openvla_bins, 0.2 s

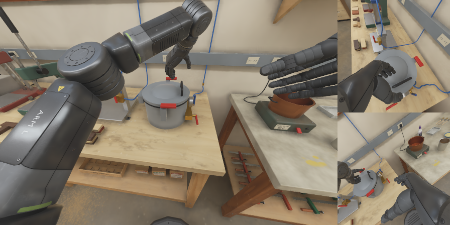R 186 -67 200, -67 17 72, 72 -9 69, 96, tips 15 -12 123, 21 106 124, 4 106 125, -13 107 122, -28 104 102. L 56 -203 526, 40 31 86, 91 -17 -37, 59, tips 15 -10 125, 21 -84 126, 4 -85 125, -12 -86 121, -28 -87 109. Camera 504, -1 -77 -64

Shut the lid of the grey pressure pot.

126 127 129 128 128 128 255 128 128 128 128 128 128 128 128 128 128 128 128 128 128 128 125 121 120 128 128 128 159 128 128 128 128 128 128 128 128 128 128 128 128 128 128 128
